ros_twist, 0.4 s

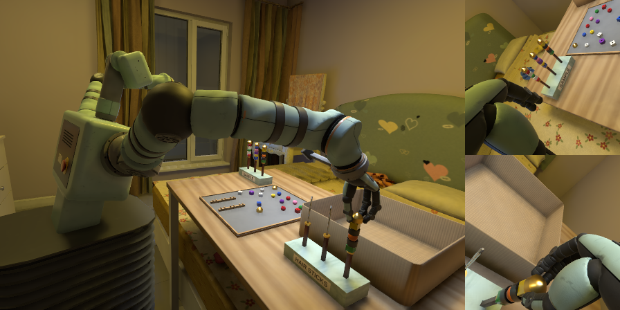R 386 -685 973, -1 1 -100, 90 -43 -1, 18, tips 12 24 104, 18 55 106, 3 55 105. L 529 240 1078, 0 0 -100, -77 64 0, 81, tips 13 10 103, 18 -89 104, 3 -90 105. Base. Camera -140 -858 1209, 66 71 -23, 74 -67 5

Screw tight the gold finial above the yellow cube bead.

right_twist: {linear: {x: 0.004, y: -0.001, z: 0.001}, angular: {x: -0.01, y: 0.00, z: -2.00}}
right_gripper: {position: 0.004}
right_thumb: {thumb_x: 0.000, thumb_y: 0.000, thumb_z: 0.000}
right_index: {index_x: 0.000, index_y: 0.000, index_z: 0.000}
right_middle: {middle_x: 0.000, middle_y: 0.000, middle_z: 0.000}
left_twist: {linear: {x: 0.000, y: 0.002, z: 0.000}, angular: {x: 0.00, y: 0.00, z: 0.00}}
left_gripper: {position: 0.081}
left_thumb: {thumb_x: 0.000, thumb_y: 0.000, thumb_z: 0.000}
left_index: {index_x: 0.000, index_y: 0.000, index_z: 0.000}
left_middle: {middle_x: 0.000, middle_y: 0.000, middle_z: 0.000}
cmd_vel: {linear: {x: 0.000, y: 0.000}, angular: {z: 0.000}}
